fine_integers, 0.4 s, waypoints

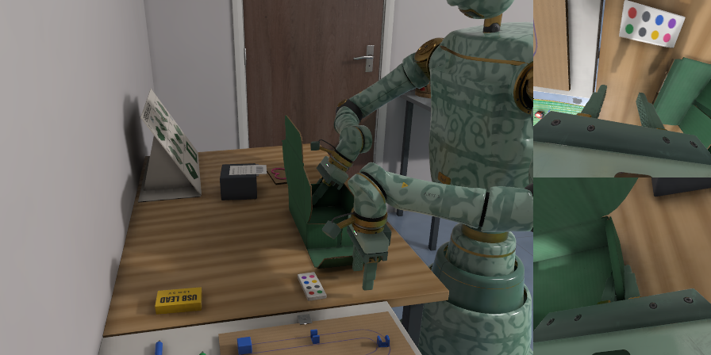R 490 -113 29, 58 -3 -81, -4 -100 1, 9. L 499 282 34, 0 -8 -100, -5 -100 8, 53. Base. Camera 844 1050 595, -17 -91 -38, -98 20 -3
48974,-11301,2939,29726,-562,9501,902,49853,28235,3393,30627,-723,103,5306,0,0,0

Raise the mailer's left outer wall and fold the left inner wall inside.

49145,-11456,1896,29710,-385,9576,611,49742,23338,2691,29565,-681,53,5415,12,9,-1
